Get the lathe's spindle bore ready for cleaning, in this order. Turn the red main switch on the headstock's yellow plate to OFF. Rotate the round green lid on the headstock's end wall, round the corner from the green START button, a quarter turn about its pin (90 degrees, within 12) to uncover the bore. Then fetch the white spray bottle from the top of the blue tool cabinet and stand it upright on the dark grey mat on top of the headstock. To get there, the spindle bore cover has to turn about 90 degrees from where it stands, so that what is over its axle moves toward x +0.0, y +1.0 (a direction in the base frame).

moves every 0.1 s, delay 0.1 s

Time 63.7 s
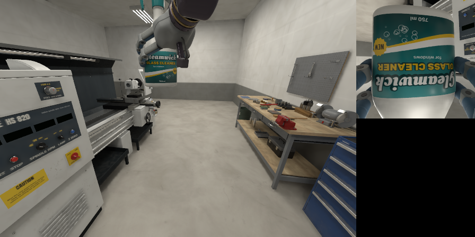C520 R487491358458540582411500454093t519444647i518553647m482554647r482447647e556488225 E473521

B553561565
B556559566
B558557565
B559553565
B560548563
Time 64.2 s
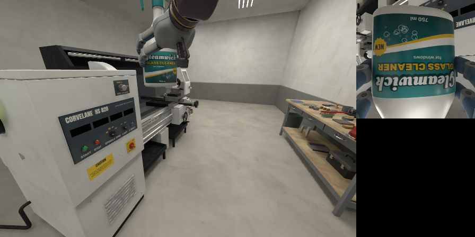C520 R487491358458540582411500454093t519444647i518553647m482554647r482447647e556488225 E473521

B561544563
B561540561
Ri501443486m501443486r501556487 B560537560
Ri501443486m501443486r501556487 B559533558
Ri501443486m501443486r501556487 B558528556
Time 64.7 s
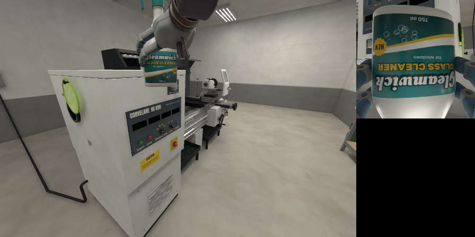C520 R487491358458540582411500454093t519444647i518553647m482554647r482447647e556488225 E473521

Ri501443485m501443485r501556486 B555524554
B552521551
B549517549
Ri501443486m501443486r501556487 B547514546
Ri501443486m501443486r501556487 B543512543
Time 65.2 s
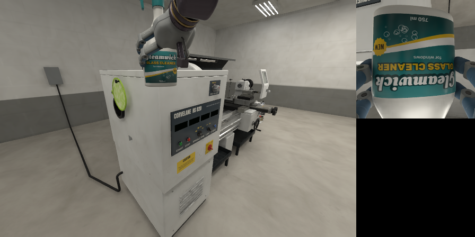C520 R487491358458540582411500454093t519444647i518553647m482553647r482447647e556488225 E473521

Ri501443486m501443486r501556487 B539510539
Ri501443486m501443486r501556487 B535508536
Ri501443486m501443486r501557487 B532506532
Ri501443486m501443486r501557487 B528504529
Ri501443486m501443486r501556487 B524503525
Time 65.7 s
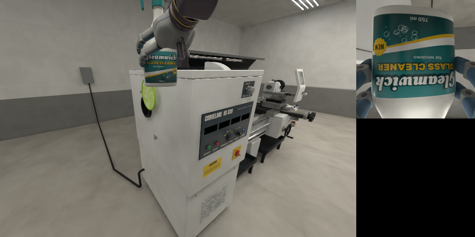C520 R487491358458540582411500454093t519444647i518553647m482554647r482447647e556488225 E473521

Ri501443486m501443486r501556487 B519502521
Ri501443486m501443486r501556487 B516502517
Ri501443486m501443486r501556487 B512501513
Ri501443486m501443486r501557487 B508500509
Ri501443486m501443486r501556487 B504500505
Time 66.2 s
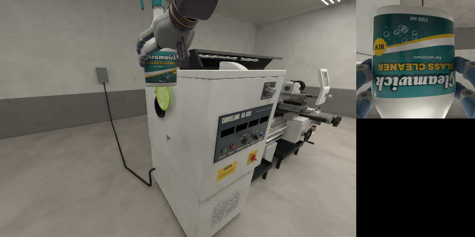C520 R487491358458540582411500454093t519444647i518553647m482554647r482447647e556488225 E473521

Ri501443486m501443486r501557487 B504501502
Ri501443486m501443486r501557487 B509501501
Ri501443486m501443486r501557487 B519501500
Ri501443486m501443486r501557487 B530501500
Ri501443486m501443486r501557487 B540502500
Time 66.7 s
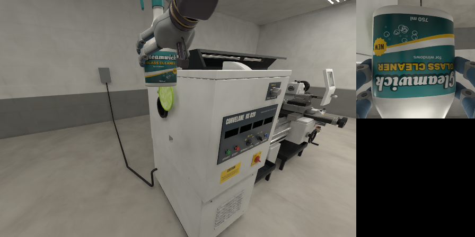C520 R487491358458540581411500454093t519444647i518553647m482554647r482447647e555488225 E473521

Ri501443486m501443486r501557487 B549503501
Ri501443486m501443486r501557487 B556503501
Ri501443486m501443486r501556487 B563503501
Ri501443486m501443486r501557487 B567503501
Ri501443486m501443486r501557487 B571504502
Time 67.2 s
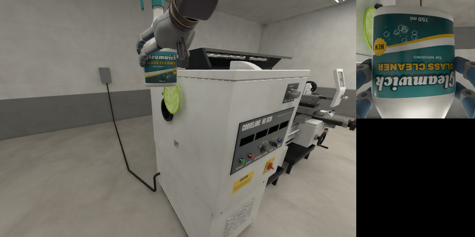C520 R487491358458540581411500454093t519444647i518553647m482554647r482447647e555488225 E473521

Ri501443486m501443486r501557487 B573504502
Ri501443486m501443486r501557487 B574504501
Ri501443485m501443485r501556486 B573503501
Ri501443486m501443486r501557487 B570503501
Ri501443486m501443486r501557487 B565503501
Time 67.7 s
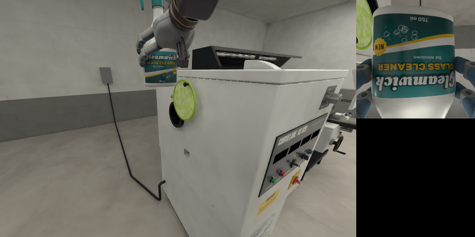C520 R487491358458540581411500454093t519444647i518553647m482554647r482447647e556488225 E473521

Ri501444486m501443486r501557487 B560503501
Ri501443485m501443485r501557486 B553502501
Ri501443486m501443486r501557487 B545502501
Ri501443486m501443486r501557487 B536502501
Ri501444486m501443486r501557487 B526501501
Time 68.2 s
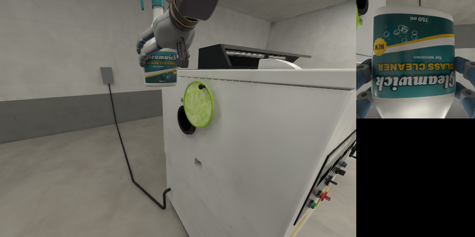C520 R487491358458540581411500454093t519444647i518553647m482554647r482447647e556488225 E473521

Ri501443485m501443485r501557486 B516500500
Ri501443485m501443485r501557486
Ri501444486m501443486r502557487
Ri501444486m502443486r502557487
Ri502444486m502443486r502557487
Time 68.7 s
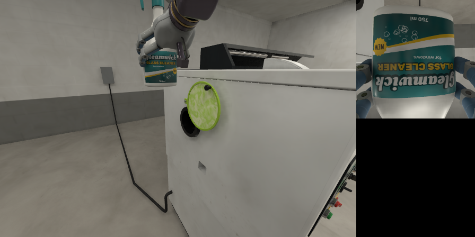C520 R487491358458540581411500454093t519444647i518553647m482554647r482447647e556488225 E473521

Ri502444486m502443486r502557487
Ri502444486m502443486r502557487
Ri502444486m502443486r502557487
Ri502444486m502443486r502557487
Ri502444486m502443486r502557487
Ri502444486m502443486r502557487
Ri502444486m502443486r502557487
R501496498i502444486m502443486r502557487
R501490497i502444486m502443486r502557487e501490497
R502482496i502444485m502443485r502557486e502479496
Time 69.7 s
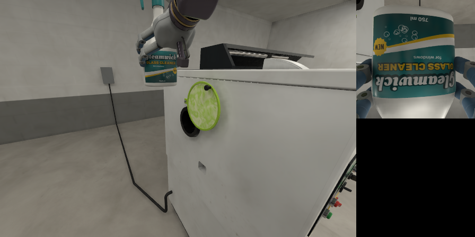C520 R487491358458540581411500454093t519444647i518553647m482554647r482447647e556488225 E473521

R502474496i502444485m502443485r502557486e502471496
R502471497i502444486m502443486r502557487e501471497
R501473498i502444486m502443486r502557487e501471498
R501475498i502444486m502443486r502557487e501471497
R501478499i502444486m502443486r502557487e501471498
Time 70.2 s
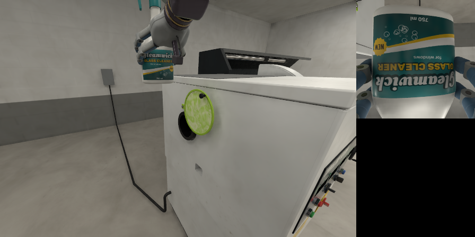C520 R484490364458540581411500454093t519444647i518553647m482554647r482447647e552486231 E473521

R501477499i502444485m502442485r502557486e501471498
R501477499i502444485m502442485r502557486e501471498
R500476499i502444486m502443486r502557487e501471499
R500477500i502444486m502443486r502557487e500471500
R499477502i502444486m502443486r502557487e500471501
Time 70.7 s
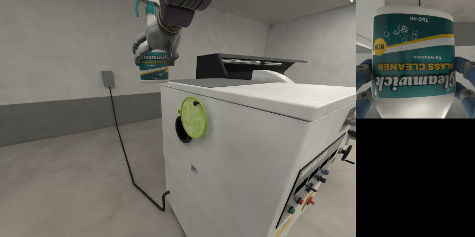C520 R479490375458540581411500454093t519444647i518553647m482554647r482447647e548483241 E473521

R498481503i502444485m502442485r502557486e499472502
R498488504i502444485m502442485r502557486e499480503
R498495504i502444486m502443486r502557487
Ri502444486m502443486r502557487
Ri502444486m502442486r502557487
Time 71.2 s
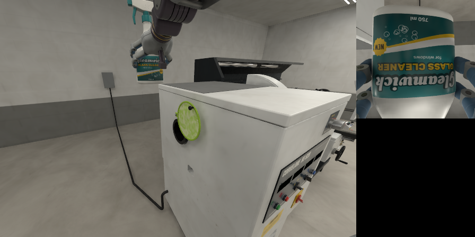C520 R473492386458540581411500454093t519444647i518553647m482554647r482447647e542479251 E473521

Ri502444485m502442485r502557486
Ri502444485m502442485r502557486
R502498501i502444486m502443486r502557487
R510498509500502500500i502444486m502443486r502557487
R519499521500504500500i502444486m502442486r502557487
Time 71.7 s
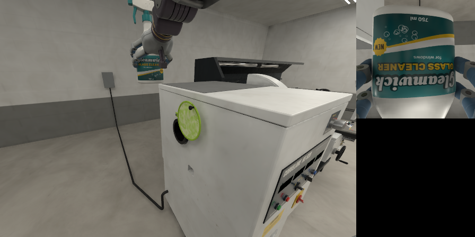C520 R474491386458540582411500454093t519444647i518553647m482554647r482447647e542479251 E473521

R528499532500506500500i502444485m502442485r502557486
R534499539500507500500i502444485m502442485r502557486
R538499542501507500500i502444486m502442486r502557487
R538499543501508500500i502444486m502442486r502557487
R538499543500508500500i502444486m502442486r502557487
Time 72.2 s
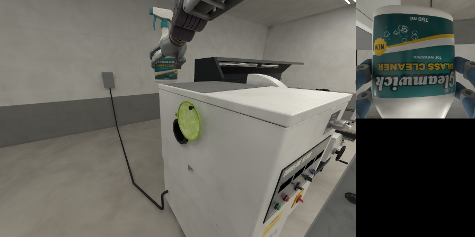C520 R489492404467540585407500464093t519444647i518553647m482554647r482447647e537478259 E473521

R538499543500508500500i502444485m502442485r502557486
R539499544500508500500i502444485m502442485r502557486
R539499544501508500500i502444486m502442486r502557487
R539499544501508500500i502444486m502442486r502557487
R538499543501509500500i502444485m502442485r502557486
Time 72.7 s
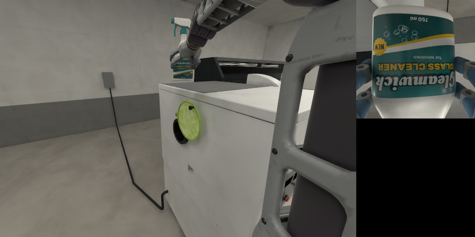C520 R509492426478540589403499477093t519444647i518553647m482554647r482447647e534478276 E473521

R538498543501509499500i502444485m502442485r502557486
R538499543500508499500i502444486m502442486r502557487
R538500544500508500500i502444486m502442486r502557487
R538499544501508500500i502444485m502442485r502557486
R537499544501508500500i502444485m502442485r502557486
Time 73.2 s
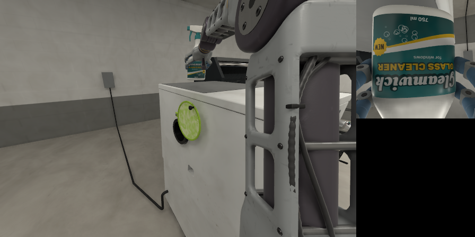C520 R529492449491541591400500490093t519444647i518553647m482554647r482447647e535483297 E473521

R538499543501508500500i502444486m502442486r502557487
R538499543501508500500i502444486m502442486r502557487
R537500543501508500500i502444485m502442485r502557486
R534509540501507500500i502444485m502442485r502557486
R528518534501506500500i502444486m502442486r502557487
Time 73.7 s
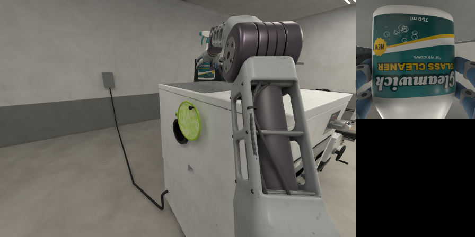C520 R548493471503541591400500504093t519444647i518553647m482554647r482447647e539494321 E473521

R519525521501504499500i502444486m502442486r502557487
R509527509i502444485m502442485r502557486
R502522500501501500500i502444485m502442485r502557486
R500514499i502444485m502442485r502557486
R499509499i502444486m502442486r502557487
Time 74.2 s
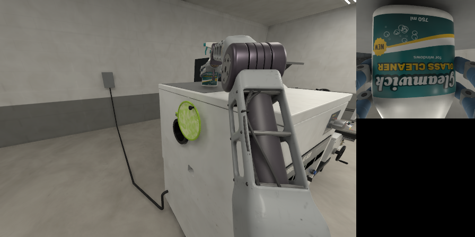C520 R555506479508540591400500509093t519444647i518553647m482554647r482447647e541501330 E473521

R499506499i502444486m502442486r502557487
R499505498i502444486m502442486r502557487
Ri502444485m502442485r502557486
Ri502444485m502442485r502557486
Ri502444486m502442486r502557487
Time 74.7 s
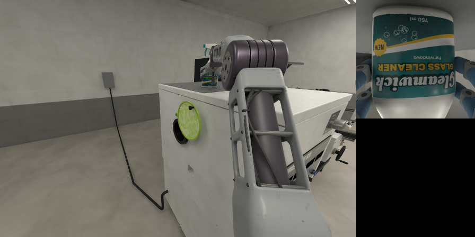C520 R555507479508539592400500509093t518444647i518553647m482554647r482447647e541500329 E473521

Ri502444486m502442486r502557487
R500505500t500521500i501470497m501469498r501531498
R500502500t500499500i500499500m500500501r500500501
R500501500i500501500m500501500
Rr500500501
R500500500499500500500t501500500i500500501r500501500
Rt500499500m500499500r500501500
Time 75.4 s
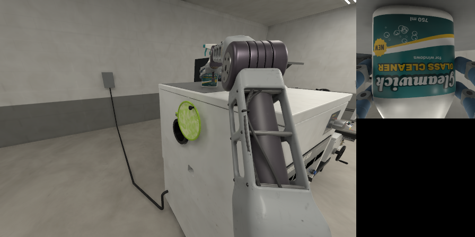C520 R555507479508539592400500509098t518442647i518555647m482556647r482444647e541500329 E473521

Rt500496499i500504500m500504500r500497499
Rt500492499i500508499m500509500r500492499
R500499495t500492500i500511499m500512500r500487499
R499496487t500493501i500511500m500511500r500488500
R498492477t500493501i500511500m500509500r500489500
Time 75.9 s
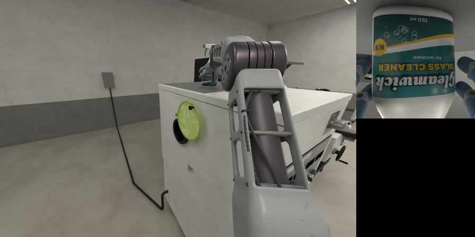C520 R555507479508540591400500509113t518434646i518563647m482565647r482437647e541500329 E473521

R497490469t500494500r500494500
R496487462m500502500
R496484456t500499500
R496482453
R496481452
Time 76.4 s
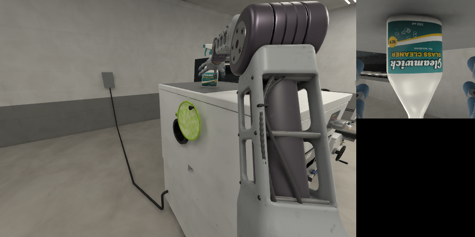C520 R553501463508539592400500509126t518426646i518574647m482574647r482426646e540489312 E473521

R496479452
R496479453
R496480455
R496482460
R497484467
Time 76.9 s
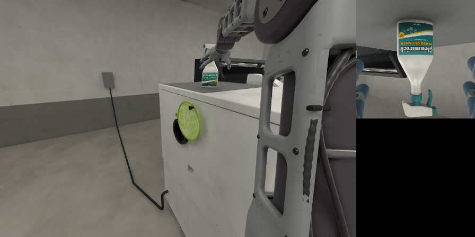C520 R551491439508540592400500509126t518426647i518574647m482574647r482426646e537480288 E473521

R498488474
R499492483
R499496492
hold
hold
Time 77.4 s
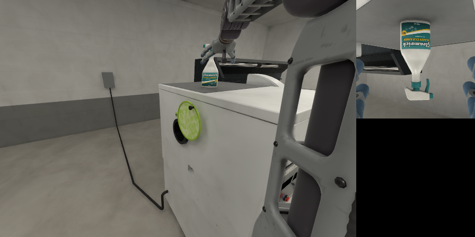C520 R550486427508540591400500509126t519426647i518574647m482574647r482426646e536479278 E473521

R500500500
hold
hold
R501500500
hold
R501500501
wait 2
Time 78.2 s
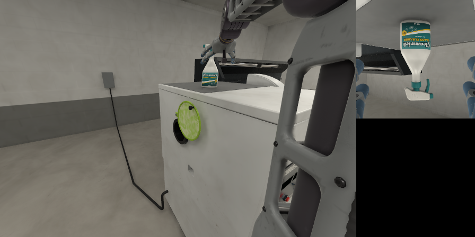C520 R550486427508540591400500509126t518426647i518574647m482574647r482426646e536479278 E473521

hold
hold
hold
hold
hold
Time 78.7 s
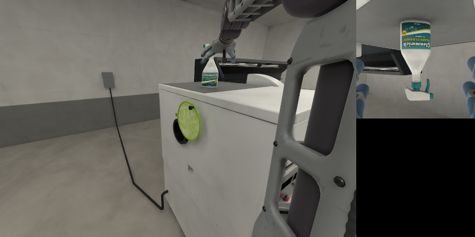C520 R550486427508540591400500509126t518426647i518574647m482574647r482426646e536479278 E473521

hold
hold
hold
hold
hold
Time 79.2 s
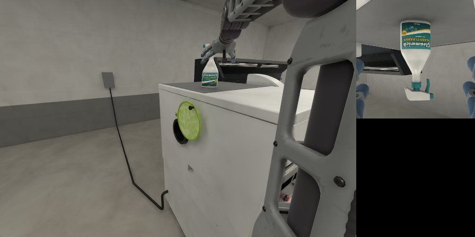C520 R550486427508540591400500509126t518426647i518574647m482574647r482426646e536479278 E473521

done
